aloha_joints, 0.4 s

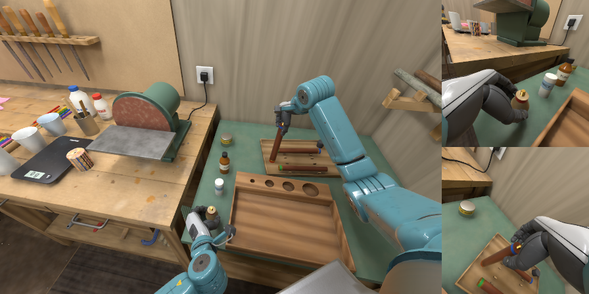R joints 34 38 0 99 24 -93 24, 536 -439 191, -1 0 -100, 92 -39 -1, 36, tips 15 21 125, 21 73 126, 4 72 125. L joints 22 4 -76 95 -38 -75 135, 395 -98 29, 45 -60 -67, -80 -60 0, 33, tips 15 -20 124, 21 -68 125, 4 -69 125. Torso joints 340. Base. Head -22 44. Camera 133 -31 600, 67 -27 -69, -38 -93 0
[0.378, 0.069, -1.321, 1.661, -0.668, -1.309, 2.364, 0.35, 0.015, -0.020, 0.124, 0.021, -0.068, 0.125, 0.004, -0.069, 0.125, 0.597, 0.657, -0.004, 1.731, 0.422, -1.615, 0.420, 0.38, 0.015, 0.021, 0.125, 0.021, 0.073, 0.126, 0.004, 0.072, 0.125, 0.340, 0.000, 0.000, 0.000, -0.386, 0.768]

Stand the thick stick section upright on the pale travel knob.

[0.378, 0.068, -1.322, 1.655, -0.669, -1.307, 2.366, 0.19, 0.016, -0.049, 0.116, 0.020, -0.048, 0.119, 0.004, -0.059, 0.122, 0.596, 0.657, -0.004, 1.730, 0.419, -1.605, 0.419, 0.26, 0.015, 0.027, 0.124, 0.021, 0.067, 0.126, 0.004, 0.067, 0.125, 0.340, 0.000, 0.000, 0.000, -0.386, 0.768]
